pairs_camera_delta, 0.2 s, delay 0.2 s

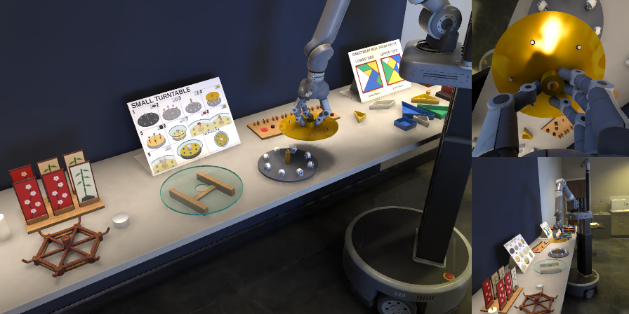R 294 -148 1743, -1 83 56, -89 -26 37, 34, tips 0 -26 175, 30 23 178, 0 32 179, -30 8 173. Base. Camera 972, -4 -85 -53

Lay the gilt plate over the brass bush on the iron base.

position x=-76 y=+49 z=-42 rotation rx=-0.3 ry=+3.1 rz=+2.7 grip=-15 thumb thumb_x=+0 thumb_y=+28 thumb_z=-12 index index_x=+0 index_y=-16 index_z=-5 middle middle_x=+0 middle_y=-24 middle_z=-7 ring ring_x=+0 ring_y=-1 ring_z=+0 | base forward=+0 left=+0 turn_left=+0.0
